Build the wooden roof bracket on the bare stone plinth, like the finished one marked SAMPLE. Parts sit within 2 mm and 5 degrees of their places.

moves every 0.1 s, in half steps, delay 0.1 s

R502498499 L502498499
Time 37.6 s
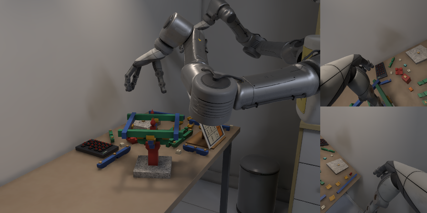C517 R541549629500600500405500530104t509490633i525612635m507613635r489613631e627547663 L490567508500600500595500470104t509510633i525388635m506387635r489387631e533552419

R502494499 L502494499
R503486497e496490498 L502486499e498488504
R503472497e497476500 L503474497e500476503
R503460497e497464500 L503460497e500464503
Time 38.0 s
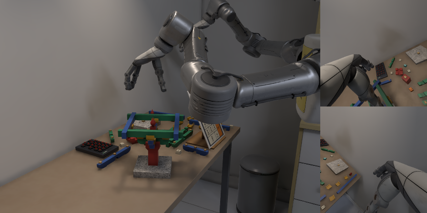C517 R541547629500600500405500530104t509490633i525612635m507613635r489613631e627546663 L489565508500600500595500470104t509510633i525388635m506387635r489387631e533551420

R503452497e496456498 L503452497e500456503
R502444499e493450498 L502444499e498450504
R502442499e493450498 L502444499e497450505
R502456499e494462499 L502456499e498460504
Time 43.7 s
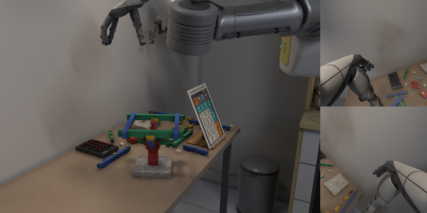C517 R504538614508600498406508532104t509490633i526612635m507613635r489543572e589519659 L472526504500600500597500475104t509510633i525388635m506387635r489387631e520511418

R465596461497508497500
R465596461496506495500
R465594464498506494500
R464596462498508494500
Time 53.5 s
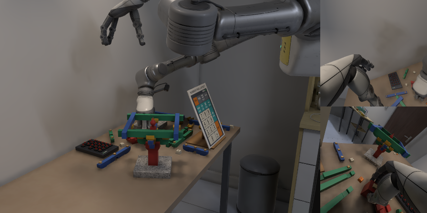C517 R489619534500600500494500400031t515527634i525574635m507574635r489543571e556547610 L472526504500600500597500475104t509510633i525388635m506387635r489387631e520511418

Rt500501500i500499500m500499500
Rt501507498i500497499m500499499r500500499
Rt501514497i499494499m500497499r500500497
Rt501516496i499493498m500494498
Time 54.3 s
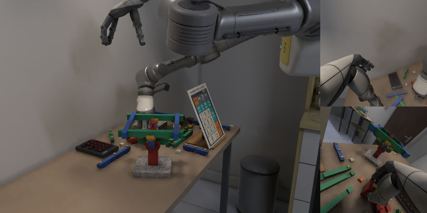C517 R489619534500600500494500400028t515529634i526572635m507573635r489543567e556547610 L472526504500600500597500475104t509510633i525388635m506387635r489387631e520511418

Rt501514496r500501497 Lr500563458
Rt501514497r500501497 Lr501545444
Rt501514497r500501497 Lr502516457
Rt501514497m500493497
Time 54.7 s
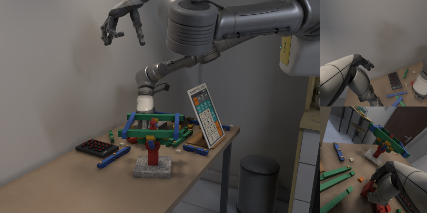C517 R489619534500600500494500400028t515529634i526572635m506573635r489544563e556547610 L472526504500600500597500475104t509510633i526388635m506387635r488455592e520511418

Rt501514496r500501498 Lr501500494
R503494503t501514496r500502499 L504500505t501496501i500502501m500502500r500500498
R502472509500504500500t501514496m500494498 L504506515500504500500t501493501i500506501m500505500
R502448522500508500500t501514497 L505520527499508498500t502490500i500509500m500508500
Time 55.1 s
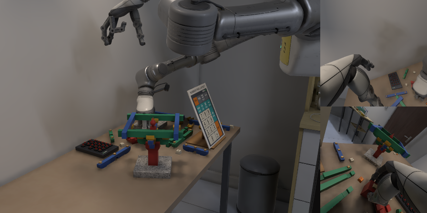C517 R489618535500600500493500400028t515529634i526572635m507572635r489546560e556546611 L472527504500600500597500475103t509508634i526389635m506388635r489457572e519512419

R502442553500514500500t500514497 L504550536499512498500t502490500i500508499m500510500
R502452584500520500500t500514497 L502578540499516496500t502490500i500505498m500511500
R502466600500526500500t500514497e531478573 L503594541499520496500t502490500i500505499m500511500
R502476602499528498500t500514496e536478569 L503598539499520498500t501496500i500507500m500511500
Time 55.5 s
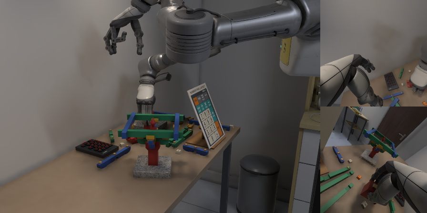C517 R488607548500600500481500402028t515529634i526572635m507572635r489547560e561541626 L472539512503600499594497465079t511495634i526400635m506401635r489457572e519520423

R502482602499528498500t500514496 L502596537499520498500t501496500m500505500
R502486602500526500500t500514496 L505596537499520496500t501496500i500506500m500505500
R502498600502524499500t500514497 L505596537499520496500t500501500i500501500m501500500
R503510591502522499500t500514497 L502596537497522497500t500493500i500504500m500505499r500500499
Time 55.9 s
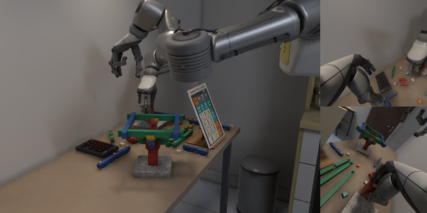C517 R488604567500600499463499407028t515529634i526572635m507572635r489547560e569538637 L472558519505600497588494452066t512490634i526407635m506409635r489457572e520529426

R503526563500514500500t500514497 L502596537499522498500t500499500i500502500m500501500
R501534533500508500500t500514496 L502596537500522497500t500495500i500503500m500502500
R502522509t500514496 L502596534499522496500t500501500m500499500e504538533
Rt500514496 L500596534497520497500m500499500r500500501e502534537
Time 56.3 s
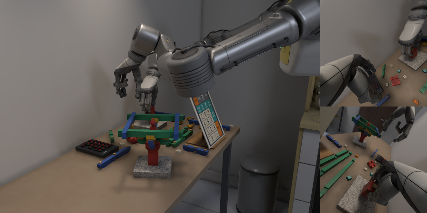C517 R488609581501600499453500412028t515529634i526572635m507572635r489547560e575540642 L473580527507600494578491439060t512487634i525410635m507411635r489457571e521539432

R503498497t500514497 L502594534499520498500
Rt500514497 L502594534499520498500
Rt500514497 L501594530499516498500
Rt500514496 L502590524497514500500
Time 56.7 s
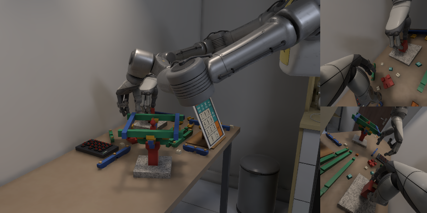C517 R488610582501600500452500412028t515529634i526572635m507572635r489547560e575540642 L473601535509599491568487427061t512487634i525410635m507410635r489457572e522547440

R502498499t500514496 L503572516498510501500
Rt500514496 L502552509501506502500
Rt500514497 L501526502
Rt500514497
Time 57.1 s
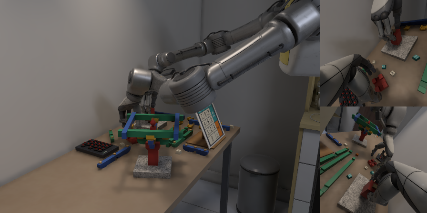C517 R488610582501600500452500412028t515529634i526572635m507572635r489547560e575540642 L473617539509599489561486422061t512487634i525410635m507410635r489457572e524553446

Rt500514497
Rt500514497 L502496499500500500500
Rt500514496
Rt500514496
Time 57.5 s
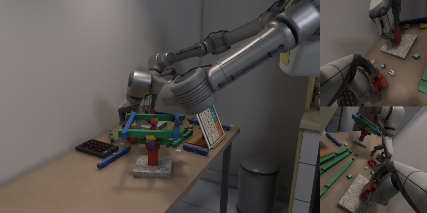C517 R488610582501600500452500412028t515529634i526572635m507572635r489547560e575540642 L473618539509599489561486422061t512487634i525410635m507410635r489457572e525554446

Rt500514496 L503498500
Rt500514497
R502498496t500514497 L504496499
Rt500514497
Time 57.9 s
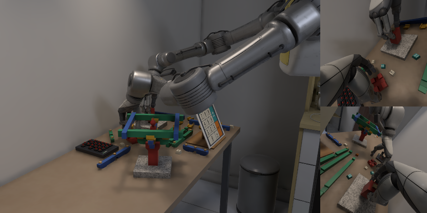C517 R488610581501600500452500412028t515529634i526572635m507572635r489547560e575541642 L473618539509599489561486422061t512487634i525410635m507410635r489457572e525554446

Rt500514496
Rt499514496
Rt499514496
R502500499t499514497 L502508499t501497500i500504500m500503500
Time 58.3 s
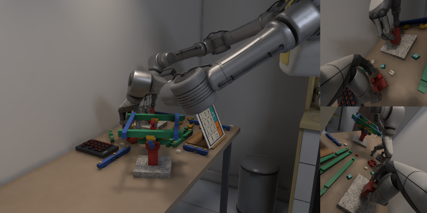C517 R488610581501600500452500412028t515529634i526572635m507572635r489547560e575541642 L473618539509599489561486422061t512487634i525410635m507410635r489457572e525554446

R500502497t499514497 L500524500t501495500i500505500m500505500
R500504497499502498500t499514497 L501534502i500505500
R502506499t499514496 L503534500t501496500i500505500m500505500
R502506499t499514496 L502524499t501496500i500505500m500505500
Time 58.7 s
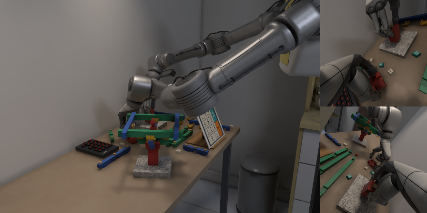C517 R488611581501600499452500412028t515529634i526572635m507572635r489547560e575541641 L473624539509599489561486422052t513483634i525415635m507415635r489457572e526556448

R502504499t499514496 Li500505500m500505500
R503508500t499514497 Lt501496500i500505500m500505500
R503510500t499514497 Lt500501500i500505500m500505500
R503510500t499514497 Lt500499500i500501500m501500500
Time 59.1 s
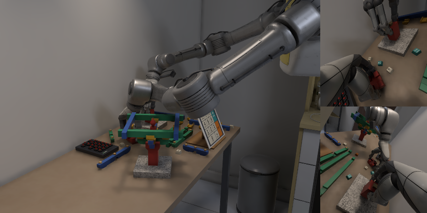C517 R488612581501600499452500412027t515529634i526572635m507572635r489547560e574542641 L473626539509599489561486422044t513481634i526421635m507420635r489457572e527557448

Rt499514497 Lt500493499i500501499m500501499r500500498
R504510502t499513497 Lt501486498i500503499m500503499r500500497
Rt499513497m500493498 Lt501484497i499506499m499506498r500500497
Rt499513497 Lt501486497r500500497
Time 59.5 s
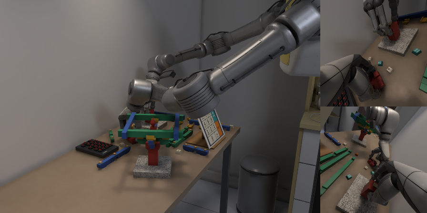C517 R488612580501600499452500412027t515529634i526572635m507573635r489547560e574542640 L473626539509599489561486422042t514479634i526421635m507420635r489457569e527557448

R504504502t499513497 Lt501486498i499508499m500508498r500500497
R504498502t499513497 Lt501487498r500500497
R504492502t499514497 Lt501487498r500500497
R503484500t499514496 Lt501486498r500499497
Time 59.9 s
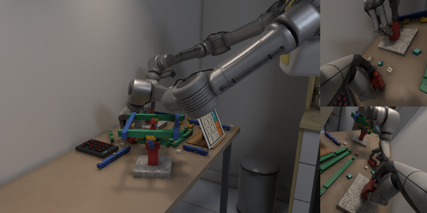C517 R488612581501600499452500412028t515528634i526572635m507572635r489547560e574542641 L473626539509599489561486422042t514479634i526421635m507421635r489457566e527557448

R502484499t499514496 Lt501485498r500499497
Rt499514496 Lt501485498r500499497
Rt499514497 Lt501485497
Rt499514497 Lt501485497r500499498
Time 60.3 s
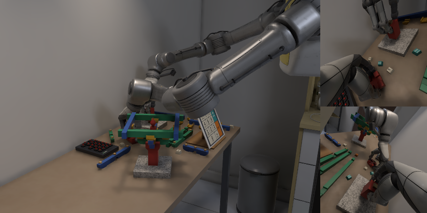C517 R488610581501600499452500412028t515528634i526572635m507572635r489547560e575541641 L473626539509599489561486422041t514479634i526422635m507421635r489456562e526557448

Rt499514497 Lt501485497
R503500500497500503500t499515496 Lt501486497r500498499
R503506500492500506500t499515496 Lt501486497
R503506500492500506500t499515496 Lt501486498
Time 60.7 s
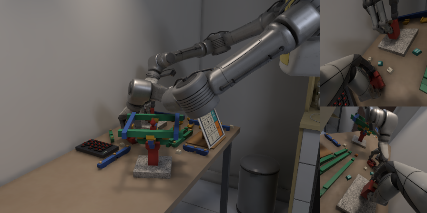C517 R488611581499600496452496413028t515528634i526572635m507572635r489547560e576542642 L473626539509599489561486422041t514479634i526422635m507421635r489454560e527557448

R503502500t499514497 Lt501485498
Rt499514497 Lt501485498
Rt499514496 Lt501485497
Rt499515496 Lt501485497
R502498499500502500500t499515496 Lt501485497
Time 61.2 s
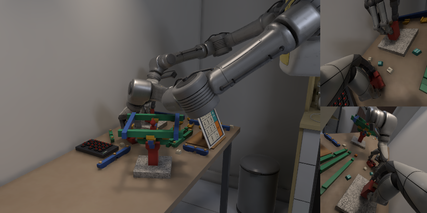C517 R488612581498600495452494413028t515528634i526572635m507572635r489547560e577543642 L473626539509599489561486422041t514479634i526422635m507421635r489453560e527557448

R502498496t499514497 Lt501486497
R502500496t499514496 Lt501486497
R500504497t499514496e492496494 Lt501485497
R502506499t499515496 Lt501485498
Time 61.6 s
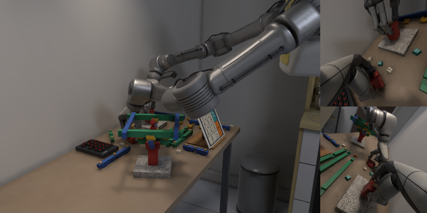C517 R488612581498600495451494413028t515528634i526572635m507572635r489547560e577543642 L473626539509599489561486422041t514479634i526422635m507421635r489453560e527557448

R503506500t499514497 Lt501485498
R503510500t499514497 Lt501486498
R503512500t499514497 Lt501485497
R503512500t499514497 Lt501485497
